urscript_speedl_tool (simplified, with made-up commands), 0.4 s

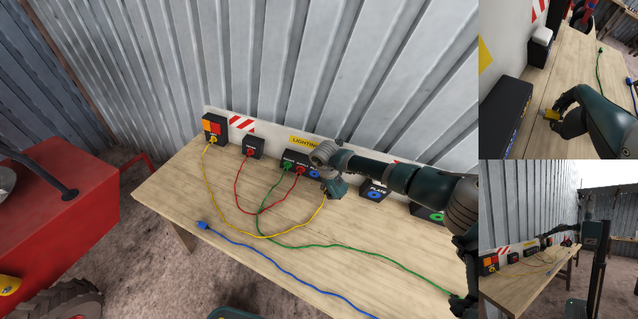R 352 581 395, -3 96 29, 76 21 -61, 14, tips 15 31 124, 23 60 125, 6 59 124, -10 43 56, -22 41 51. Base. Camera 622, 0 71 70, 100 0 0

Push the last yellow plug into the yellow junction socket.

speedl(in_tool([0.048, -0.006, 0.014, -0.01, -0.02, 0.00]), a=5)
rq_move(255)
set_thumb([0.000, 0.000, 0.000])
set_index([0.000, 0.000, 0.000])
set_middle([0.000, 0.000, 0.000])
set_ring([0.000, 0.000, 0.000])
set_little([0.000, 0.000, 0.000])
set_base([0.000, 0.000, 0.000])
